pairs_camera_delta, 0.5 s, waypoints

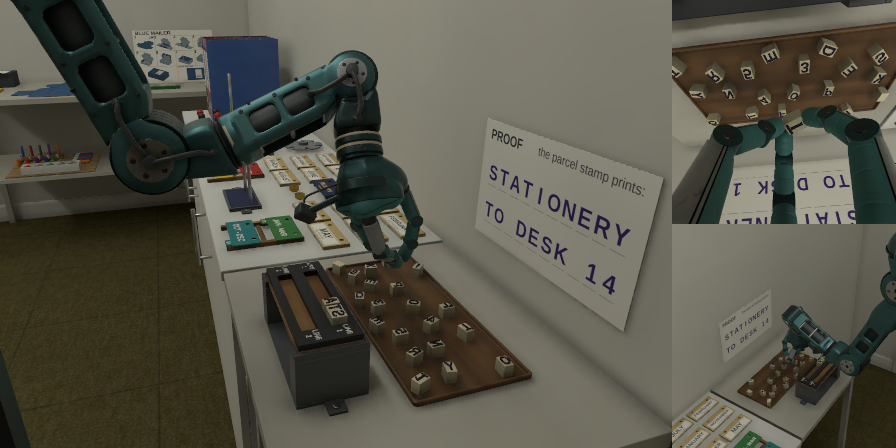R 84 43 723, 36 79 49, 25 -59 77, 14, tips 0 -8 152, 25 14 153, -7 4 153. Base. Camera 1173, 0 -92 -39

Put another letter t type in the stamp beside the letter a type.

position x=-78 y=+4 z=-61 rotation rx=-19.9 ry=-50.6 rz=-16.3 grip=-14 thumb thumb_x=+0 thumb_y=+3 thumb_z=-1 index index_x=-7 index_y=-4 index_z=-2 middle middle_x=+4 middle_y=-3 middle_z=-2 | base forward=+0 left=+0 turn_left=+0.0
